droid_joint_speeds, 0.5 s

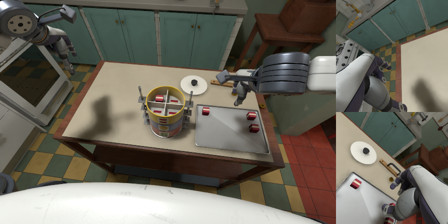R joints 115 52 -116 135 56 -75 88, 469 -181 222, 4 -8 -100, 100 0 4, 23, tips 15 20 125, 15 73 126, 7 44 74, -10 40 66, -22 39 60. L joints 54 73 -34 120 59 -96 58, 500 388 286, 0 0 -100, -92 -40 0, 59, tips 15 4 124, 15 -97 126, 6 -44 74, -10 -40 66, -22 -39 60. Torso joints 743. Base. Head 7 56. Camera 121 9 603, 56 7 -83, 13 -99 0

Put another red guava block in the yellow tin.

[-0.32, 0.39, -0.26, -0.03, -0.61, 0.11, -0.27, 0.74, 0.000, -0.002, 0.000, 0.000, 0.002, 0.000, 0.000, 0.000, 0.000, 0.000, 0.000, 0.000, 0.000, 0.000, 0.000, 0.00, 0.00, 0.00, 0.00, 0.00, 0.00, 0.00, 0.38, 0.000, 0.000, 0.000, 0.000, 0.000, 0.000, 0.000, 0.000, 0.000, 0.000, 0.000, 0.000, 0.000, 0.000, 0.000, 0.000, 0.000, 0.000, 0.000, 0.00, 0.00]
